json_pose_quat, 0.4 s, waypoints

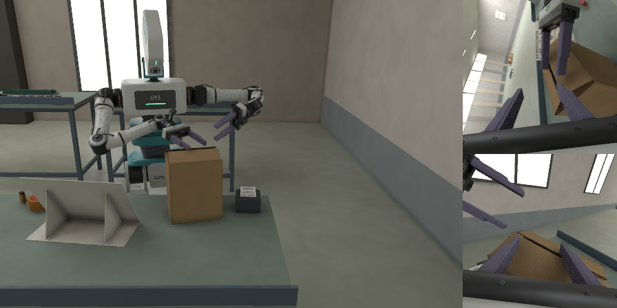R 475 154 1077, 81 54 -23, 55 -83 0, 88. L 477 250 1133, 43 -83 -36, -54 8 -84, 73. Base. Camera 2006 -75 1592, -91 23 -34, 24 97 1
{"right": {"position": [0.475, 0.154, 1.077], "rotation": [0.180, -0.753, -0.226, -0.592], "gripper": 0.088}, "left": {"position": [0.477, 0.250, 1.133], "rotation": [0.009, -0.370, 0.736, -0.566], "gripper": 0.073}, "base": [0.000, 0.000, 0.000]}

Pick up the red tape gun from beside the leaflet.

{"right": {"position": [0.478, 0.090, 1.152], "rotation": [0.197, -0.746, -0.253, -0.584]}, "left": {"position": [0.507, 0.192, 1.156], "rotation": [0.107, -0.175, 0.860, -0.466], "gripper": 0.052}}
